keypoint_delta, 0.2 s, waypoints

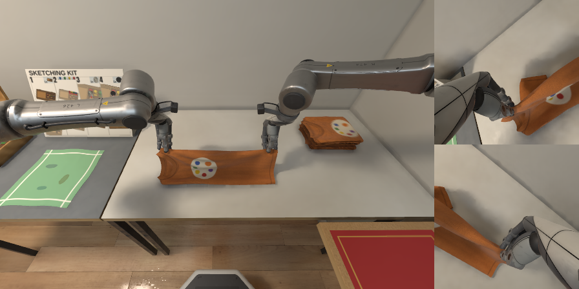R 182 438 397, 0 92 -39, 0 39 92, 0, tips 18 45 132, 25 60 134, 7 60 134, -11 56 131. L -180 437 404, 0 92 -39, -1 -39 -92, 0, tips 17 -41 136, 25 -55 136, 7 -56 136, -11 -51 132. Base. Head 0 46. Camera 560, 0 72 69, 100 0 0

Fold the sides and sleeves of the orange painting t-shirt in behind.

R500512511500498498500501507t500507497i499495498m500498499 L500512511500500502500500502t502480493i498511496m499505497 B500500500
